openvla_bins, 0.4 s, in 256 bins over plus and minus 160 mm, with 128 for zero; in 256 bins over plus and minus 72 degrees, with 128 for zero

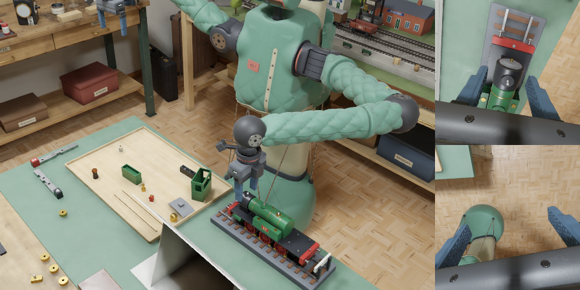R -410 -459 1810, 0 80 60, -79 -37 49, 110. L 82 133 1322, -1 80 60, 68 -44 59, 55. Base. Camera 1047, 1 -80 -60

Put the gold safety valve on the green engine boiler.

127 128 128 128 128 128 255 79 94 133 128 97 105 128 128 128 128
